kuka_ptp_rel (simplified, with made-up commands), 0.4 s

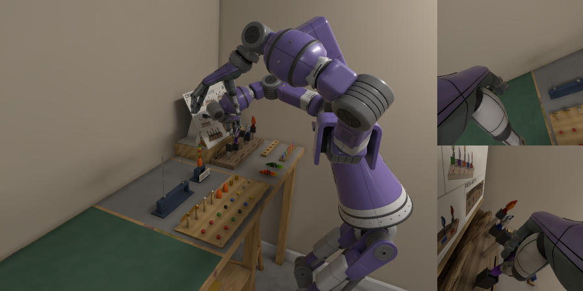R joints 130 37 -128 76 85 -115 141, 488 -394 139, -25 -21 -94, -38 -88 30, 10, tips 15 32 124, 23 51 124, 7 63 125, -10 43 55. L joints 23 126 36 101 116 -77 31, 434 299 463, 0 0 -100, -100 0 0, 96, tips 15 12 123, 21 -106 124, 4 -106 125, -13 -107 122. Torso joints 444. Base. Camera 249 1140 711, 19 -90 -38, -98 -22 3

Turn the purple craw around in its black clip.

R: PTP_REL {A1 -0.61, A2 1.47, A3 0.65, A4 0.35, A5 -0.10, A6 1.85, A7 -0.46}
R: GRIP(0.0)
